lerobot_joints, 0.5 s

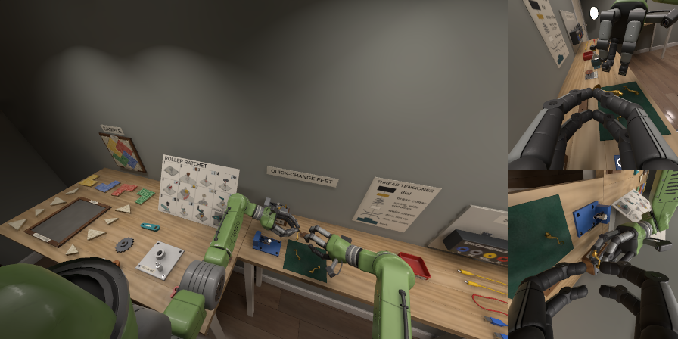R joints 7 -33 71 69 84 -96 -48, 534 -50 117, 44 76 -49, 3 53 85, 16, tips 18 -16 131, 18 16 131, -18 16 130, -18 -16 130. L joints 6 2 56 35 107 -112 24, 574 11 95, 8 -94 -34, -97 1 -24, 0, tips 18 6 147, 18 -7 147, -18 -6 146, -18 6 146. Torso joints 745. Base. Camera 117 28 708, 77 26 -59, 32 -95 0
{"right_j1.pos": 7.2, "right_j2.pos": -32.6, "right_j3.pos": 71.3, "right_j4.pos": 69.1, "right_j5.pos": 84.0, "right_j6.pos": -95.8, "right_j7.pos": -48.0, "right_grip.pos": 12, "right_thumb_x.pos": 18.5, "right_thumb_y.pos": -15.7, "right_thumb_z.pos": 130.9, "right_index_x.pos": 18.4, "right_index_y.pos": 15.9, "right_index_z.pos": 130.8, "right_middle_x.pos": -18.4, "right_middle_y.pos": 15.6, "right_middle_z.pos": 130.4, "right_ring_x.pos": -18.4, "right_ring_y.pos": -15.8, "right_ring_z.pos": 130.3, "left_j1.pos": 5.9, "left_j2.pos": 2.3, "left_j3.pos": 55.7, "left_j4.pos": 34.7, "left_j5.pos": 106.7, "left_j6.pos": -112.2, "left_j7.pos": 23.7, "left_grip.pos": 0, "left_thumb_x.pos": 18.3, "left_thumb_y.pos": 5.6, "left_thumb_z.pos": 146.6, "left_index_x.pos": 18.4, "left_index_y.pos": -7.1, "left_index_z.pos": 146.8, "left_middle_x.pos": -18.4, "left_middle_y.pos": -6.1, "left_middle_z.pos": 146.0, "left_ring_x.pos": -18.4, "left_ring_y.pos": 5.8, "left_ring_z.pos": 146.0, "t1.pos": 744.7, "forward.pos": 0.0, "left.pos": 0.0, "turn_left.pos": 0.0}

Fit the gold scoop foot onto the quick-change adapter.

{"right_j1.pos": 5.5, "right_j2.pos": -31.3, "right_j3.pos": 70.1, "right_j4.pos": 68.3, "right_j5.pos": 82.4, "right_j6.pos": -93.4, "right_j7.pos": -48.7, "right_grip.pos": 12, "right_thumb_x.pos": 18.5, "right_thumb_y.pos": -15.2, "right_thumb_z.pos": 130.5, "right_index_x.pos": 18.4, "right_index_y.pos": 15.1, "right_index_z.pos": 130.5, "right_middle_x.pos": -18.4, "right_middle_y.pos": 15.5, "right_middle_z.pos": 130.5, "right_ring_x.pos": -18.4, "right_ring_y.pos": -15.6, "right_ring_z.pos": 130.4, "left_j1.pos": 5.8, "left_j2.pos": 2.3, "left_j3.pos": 55.7, "left_j4.pos": 34.7, "left_j5.pos": 106.6, "left_j6.pos": -112.2, "left_j7.pos": 23.8, "left_grip.pos": 0, "left_thumb_x.pos": 18.3, "left_thumb_y.pos": 0.0, "left_thumb_z.pos": 144.5, "left_index_x.pos": 18.4, "left_index_y.pos": 1.7, "left_index_z.pos": 143.3, "left_middle_x.pos": -18.4, "left_middle_y.pos": 1.4, "left_middle_z.pos": 143.0, "left_ring_x.pos": -18.4, "left_ring_y.pos": -1.9, "left_ring_z.pos": 143.1, "t1.pos": 744.7, "forward.pos": 0.0, "left.pos": 0.0, "turn_left.pos": 0.0}
